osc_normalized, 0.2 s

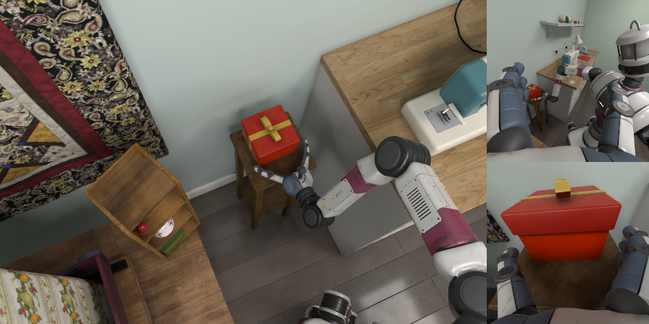R 532 -531 45, 74 -64 -19, -66 -75 -1, 126, tips 0 -89 137, 23 86 139, 0 86 139, -23 86 139. L 430 104 707, -32 -94 -11, -95 32 3, 126, tips 0 76 145, 23 -74 147, 0 -74 147, -23 -74 147. Camera 464 -55 1278, 13 -31 -94, -92 -38 0

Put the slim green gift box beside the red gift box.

[-0.103, 0.096, 0.042, 0.045, 0.057, -0.002, -1.00, 0.000, 0.000, 0.000, 0.000, 0.000, 0.000, 0.000, 0.000, 0.000, 0.000, 0.000, 0.000, 0.000, 0.000, 0.000, 0.000, 0.000, 0.000, -1.00, 0.000, 0.000, 0.000, 0.000, 0.000, 0.000, 0.000, 0.000, 0.000, 0.000, 0.000, 0.000]
